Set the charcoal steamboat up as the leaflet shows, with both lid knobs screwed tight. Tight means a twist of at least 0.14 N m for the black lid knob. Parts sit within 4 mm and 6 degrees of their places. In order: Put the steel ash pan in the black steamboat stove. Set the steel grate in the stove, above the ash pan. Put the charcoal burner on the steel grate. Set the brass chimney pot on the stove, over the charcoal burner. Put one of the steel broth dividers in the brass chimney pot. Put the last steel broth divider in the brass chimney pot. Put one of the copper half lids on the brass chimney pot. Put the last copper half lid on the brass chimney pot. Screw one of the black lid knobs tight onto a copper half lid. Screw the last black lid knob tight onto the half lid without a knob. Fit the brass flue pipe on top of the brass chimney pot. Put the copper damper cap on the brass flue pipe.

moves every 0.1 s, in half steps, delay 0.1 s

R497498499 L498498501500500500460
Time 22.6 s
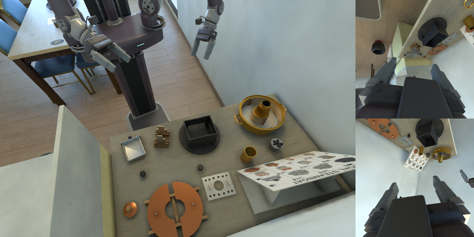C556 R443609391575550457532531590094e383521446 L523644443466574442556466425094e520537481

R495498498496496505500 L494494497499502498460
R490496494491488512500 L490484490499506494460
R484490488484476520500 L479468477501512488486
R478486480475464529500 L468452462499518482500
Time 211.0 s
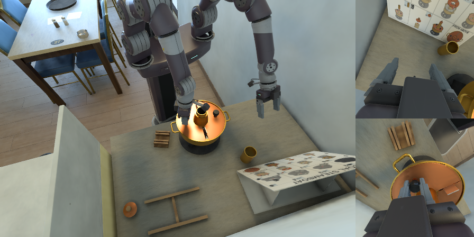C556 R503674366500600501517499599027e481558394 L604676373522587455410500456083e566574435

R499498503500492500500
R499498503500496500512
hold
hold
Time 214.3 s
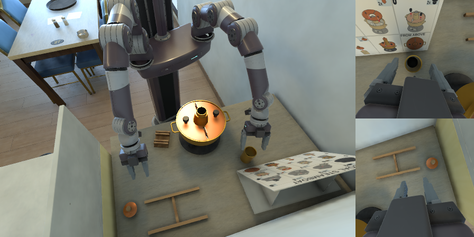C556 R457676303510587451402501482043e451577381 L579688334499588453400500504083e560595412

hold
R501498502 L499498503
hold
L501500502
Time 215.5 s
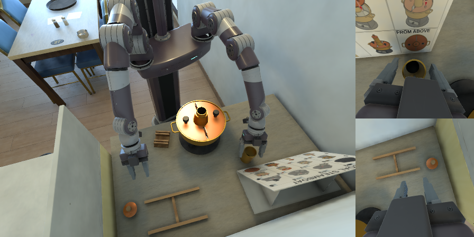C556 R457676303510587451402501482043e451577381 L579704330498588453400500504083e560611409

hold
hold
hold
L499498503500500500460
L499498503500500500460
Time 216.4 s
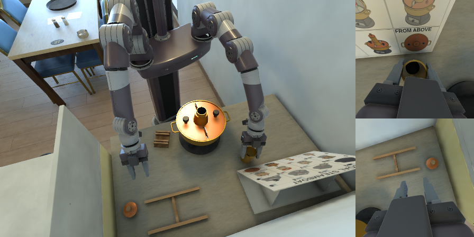C556 R457676303510587451402501482043e451577381 L579704330498588453400500504057e560612409

hold
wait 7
L500496504
hold
hold
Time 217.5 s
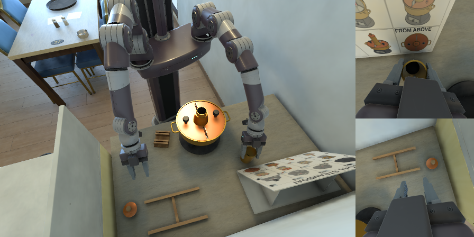C556 R457676303510587451402501482043e451577381 L579704330498588453400500504057e560612409

L501484502
L499470503
L496446505498504501500
L490428510500510500500
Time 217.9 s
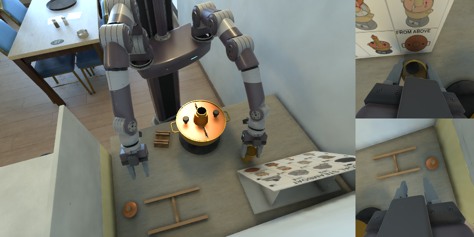C556 R457676303510587451402501482043e451577381 L579700330498588453400500504057e560606410

L477412517500514500500
L465406523501518502500
L453406530501520502500
L444412535501518502500
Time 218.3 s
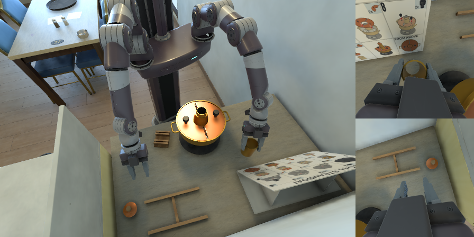C556 R457676303510587451402501482043e451577381 L572679334492588453401500517057e557587414

L439418538501516502500
L438422540501516502500
L434422542500516500500
L432426543502514499500
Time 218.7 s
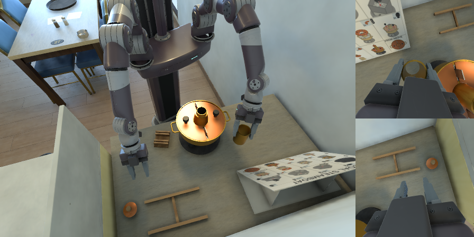C556 R457676303510587451402501482043e451577381 L560664342487588454404500527057e550569422

L431426544503514501500
L432428543501514502500
L432428543501514502500e469442544
L432430546501514502500e470444546
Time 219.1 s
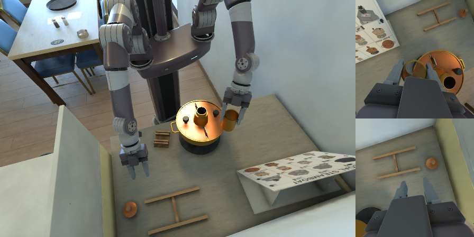C556 R457676303510587451402501482043e451577381 L545648351483588456407500536057e542555432

L428436548500516500500e469452548
L427446546500516500500e471462547
L431466544501514502500e474472537
L439488542501514502500e479484525
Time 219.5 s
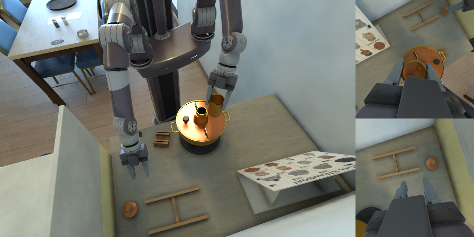C556 R457676303510587451402501482043e451577380 L527635361478588458412500547057e535546442

L454512532501512502500e487498509
L470530521501510502500e492508493
L486532512500508500500e498512488
L495526507e501512488
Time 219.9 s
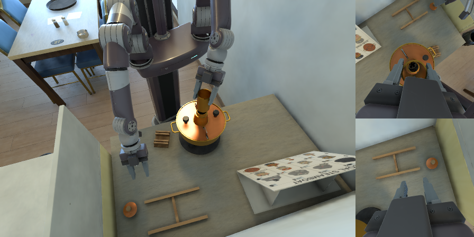C556 R457676303510587451402501482043e451577380 L520640366475588460415500553057e533547442

L500514504e498508492
Le501502497
hold
hold
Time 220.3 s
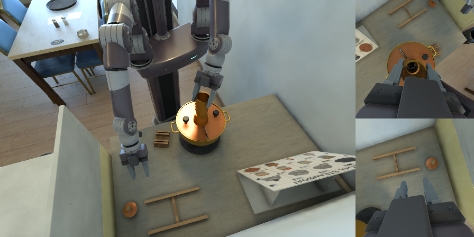C556 R457676303510587451402501482043e451577381 L520643366474588460416500554057e533547441

hold
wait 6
L500502504
L500506504502500499500
L502508504
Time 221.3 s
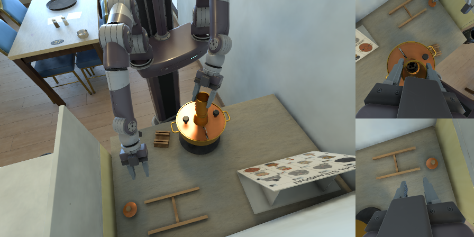C556 R457676303510587451402501482043e451577380 L520644366475589461416500554057e533548441

L502508504
L502508504
L501508502
L500510504
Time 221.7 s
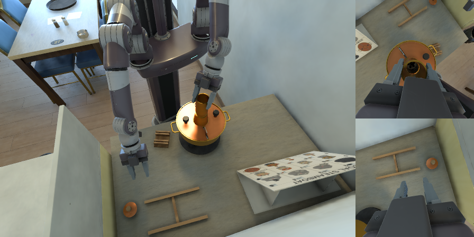C556 R457676303510587451402501482043e451577380 L520646366475589461416500554057e533549440

L500510504
L500508504
L502508504
L501508502
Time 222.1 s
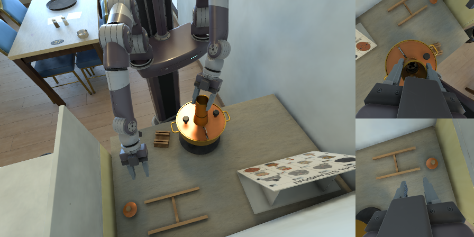C556 R457676303510587451402501482043e451577380 L520649366475589461416500554057e533550439

L501508502
L500506504
L500506504
L502504504
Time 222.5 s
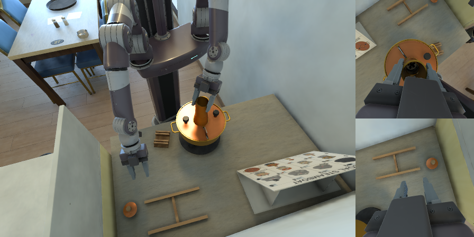C556 R457676303510587451402501482043e451577380 L520650366475588461416500554057e533551438

L501498502
hold
hold
hold
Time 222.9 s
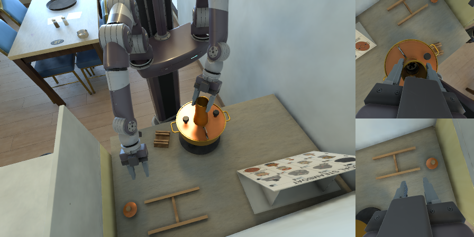C556 R457676303510587451402501482043e451577380 L520650366475589461416500554057e533551438

L500498504
hold
L502498504500500500521
hold
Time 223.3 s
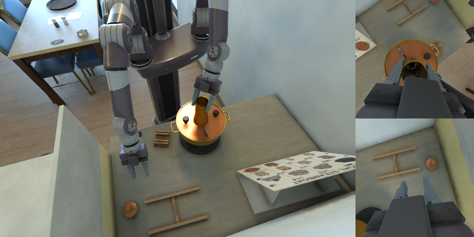C556 R457676303510587451402501482043e451577380 L520650366475589461416500554074e533551438

hold
R496502497 L500492504
R490510490 L501480506
R476524477501498502500 L504462507
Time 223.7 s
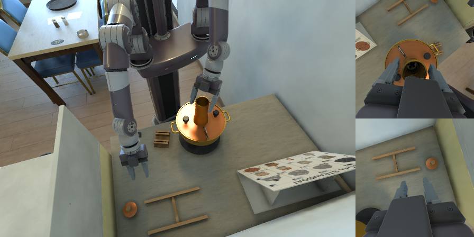C556 R456677301510587451402501482043e450579379 L520648366475589461416500554078e533550439

R461542462503496501500 L505446509
R452554449 L510442506500494500500
R446560443501498502500 L519448501500486500500
R446560443501498502500 L535454490498476501500
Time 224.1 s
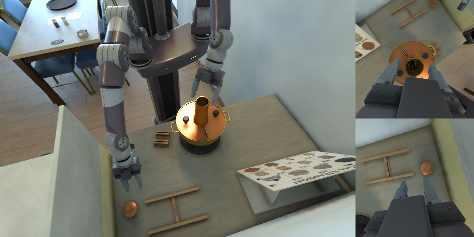C556 R445690288510588454402501479043e445593370 L523636367478588459412500547078e534544445

R448556446501498502500 L557460479498466501500
R459542458 L572470470498460501500
R474526473 L580482464497458499500
R486512487498500501500 L582490463497458499500
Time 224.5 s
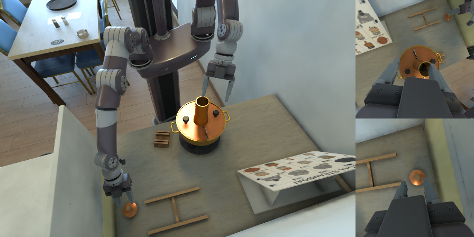C556 R438699280511588455402500478043e440608363 L539630359490587452402500519078e536543445

R494502497 L579496464497460499500
L562500471497468499500
L542502482497480499500
L523500492497488499500
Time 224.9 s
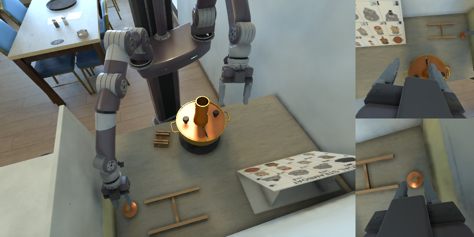C556 R437699279510588454402500478043e439609363 L551630353500587450400499499078e540546441

hold
L501498502
hold
hold
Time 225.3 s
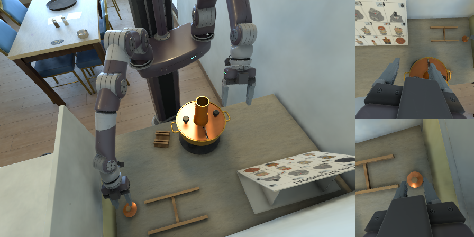C556 R437699279510588454402500478043e439609363 L551630353501586450400500498078e540546441

hold
hold
R502496504 L502498504
hold
R502496504
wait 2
R502510499
R504524495
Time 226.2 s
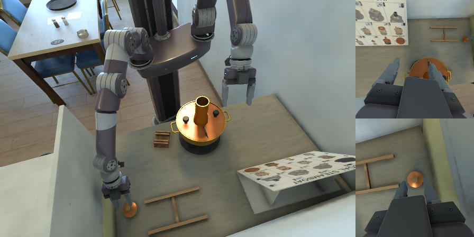C556 R437700279510588454402500478043e439610362 L551630353501586450400500498078e540546440

R508544489
R509556486
R506550490
R503532496
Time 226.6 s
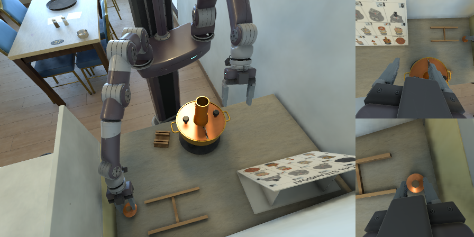C556 R439711276510589455403500478043e440622361 L551630353501586450400500498078e540546440

R501514502
hold
hold
R499496503500500500460
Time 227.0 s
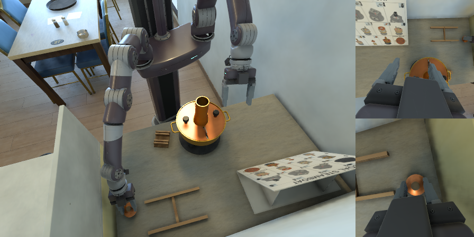C556 R439713276510588454402500478043e440625361 L551630353501586450400500498078e540546441

R499498503500500500460
R499498503500500500471
hold
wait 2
R501484502
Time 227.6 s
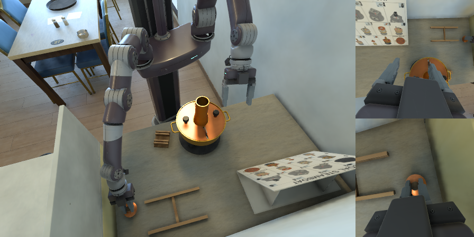C556 R439713276511588454402500478020e440625361 L551630353501586450400500498078e540546440

R502466504
R507442508
R513422516
R527414533
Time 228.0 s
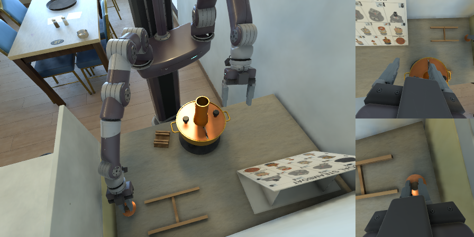C556 R441700278510588454402500478020e441613361 L551630353501586450400500498078e540546441

R540414549
R551418561
R555424568
R559428571
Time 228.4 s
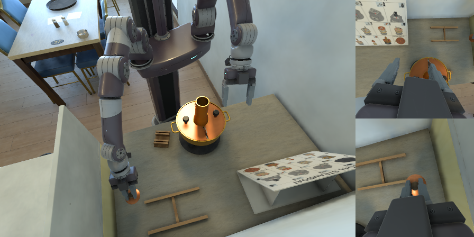C556 R451683291510588454402500478020e447590370 L551630353501587450400500498078e540546440

R559432572
R560436574
R561436576
R561436576
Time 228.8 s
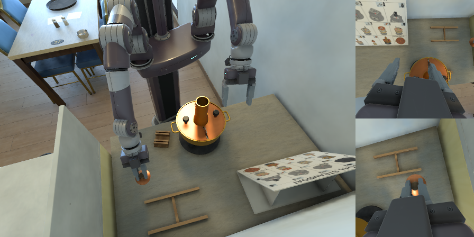C556 R462671305510588454402499478020e453572382 L551630353501587450400500498078e540546440

R560438574
R560436574
R560436574
R563436575
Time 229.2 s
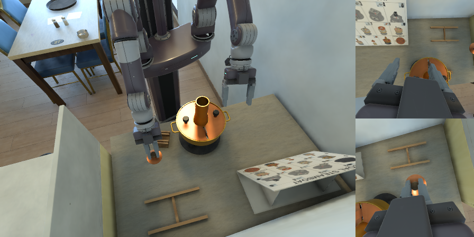C556 R475658321510588454402500478020e459557395 L551630353501587450400500498078e540546440

R563436575
R562436573e508462573
R565436574e507458564 Le501500497
R567440573e507456555 Le502502499
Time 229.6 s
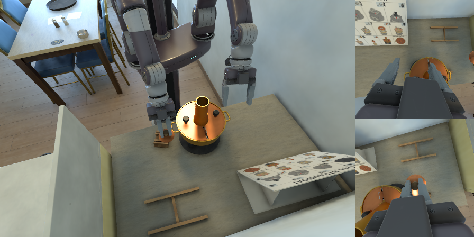C556 R490642339510588454402499478020e461548411 L551630353501586450400500498078e540546440

R567442573e504460550 Le500504500
R568444572e501462545 Le500504500
R571446573
R575452576501500497500
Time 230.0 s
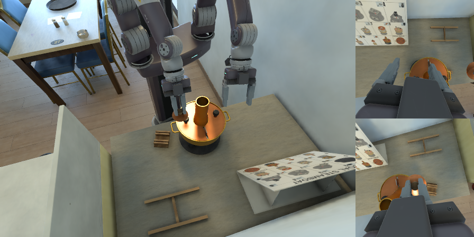C556 R502632352509588454402499478020e461540422 L551630353501586450400500498078e540546440

R577462575
R575476568
R571494560
R551518540
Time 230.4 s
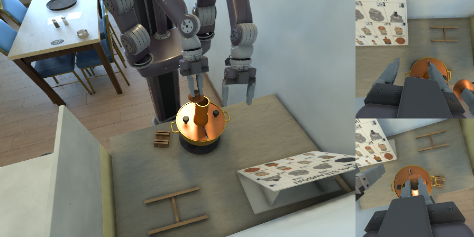C556 R517627367510588454402500478020e463540426 L551630353501586450400500498078e540546440

R534534525
R518534513
R506528506
R499516503
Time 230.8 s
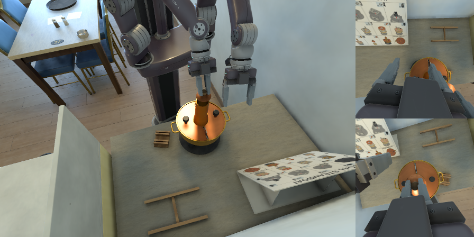C556 R522635370510588454402500478020e468543424 L551630353501586450400500498078e540546440

hold
hold
hold
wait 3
R496498502
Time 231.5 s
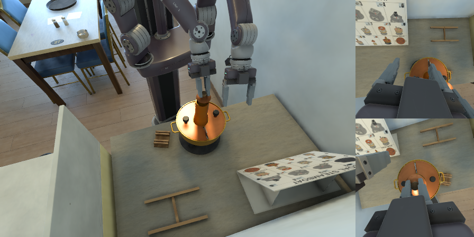C556 R522635369510588454402500478020e469543424 L551630353501586450400500498078e540546440

hold
R499498503
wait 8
R498500501
R499502498
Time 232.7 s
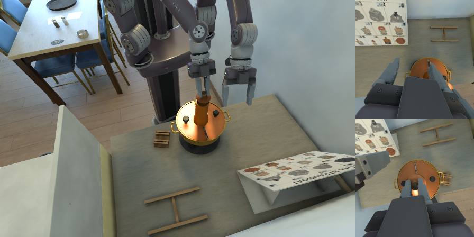C556 R522635369510588454402500478020e468543424 L551630353501586450400500498078e540546440

R498506496e510496493 Le500502500
R498506496501500502500e510496493
R496508497e508500493
R497508499e510498493 Le500502500
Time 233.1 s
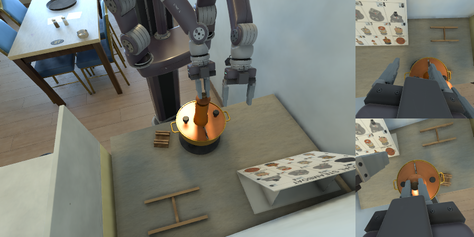C556 R522637368510589455402499478020e470543422 L551630353501586450400500498078e540546441

R498508501e508498493
R499510503e508502493
R499510503e506504494
R499508503e504504495
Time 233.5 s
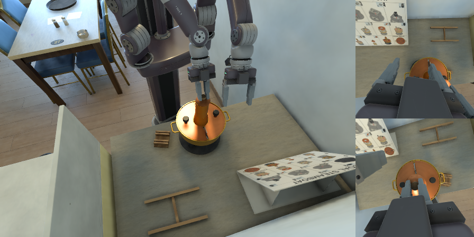C556 R522639368510589455402499478020e472543421 L551630353501586450400500498078e540547441

R498508501e504504495
R498508501e504504495
R498510501e504506495
R500498500500500500500
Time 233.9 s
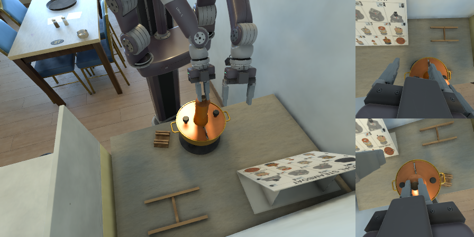C556 R522640368510588454402500478020e472543421 L551630353501586450400500498078e540547441

R498498501
hold
hold
hold
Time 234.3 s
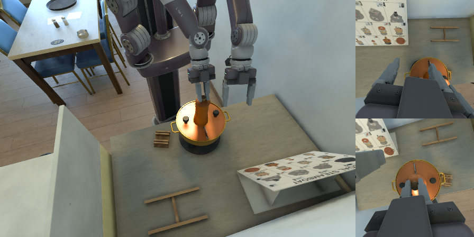C556 R522640368510588454402500478020e472543421 L551630353501586450400500498078e540547441

hold
R501500502502500499520
hold
hold
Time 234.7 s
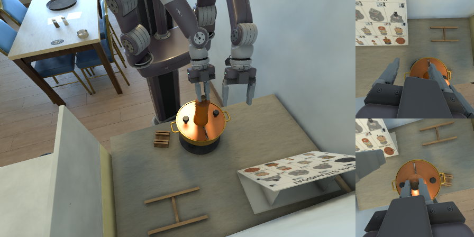C556 R522640368510589455402500478040e472543421 L551630353501586450400500498078e540547441

hold
R497496504
R497486506
R498472508
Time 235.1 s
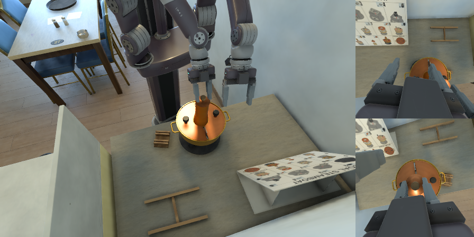C556 R522638369510589455402500478040e471542422 L551630353501586450400500498078e540547441

R495456516e484474513 Le500502500
R494444526e476466520 Le500504500
R490446549
R483456570501500502500
